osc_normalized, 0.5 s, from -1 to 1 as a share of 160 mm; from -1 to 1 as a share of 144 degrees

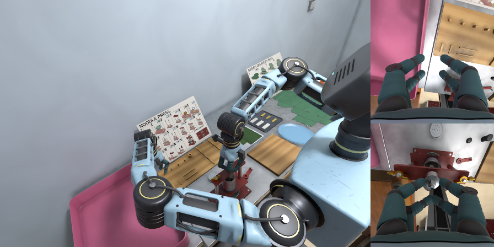R 322 102 243, 0 0 -100, 9 -100 0, 22, tips 18 -19 130, 19 19 130, -19 5 125, -19 -5 125. L 565 330 175, 0 0 -100, 18 -98 0, 28, tips 18 22 131, 19 -22 131, -19 -23 131, -19 23 131. Base. Camera 11 429 832, 70 -37 -61, -57 -80 -17

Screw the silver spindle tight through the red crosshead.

[0.032, 0.088, -0.004, 0.000, -0.001, -0.338, 0.87, 0.000, 0.000, 0.000, 0.000, 0.000, 0.000, 0.000, 0.000, 0.000, 0.000, 0.000, 0.000, 0.000, 0.000, 0.000, 0.000, 0.000, 0.000, 0.49, 0.000, 0.000, 0.000, 0.000, 0.000, 0.000, 0.000, 0.000, 0.000, 0.000, 0.000, 0.000, 0.000, 0.000, 0.000]
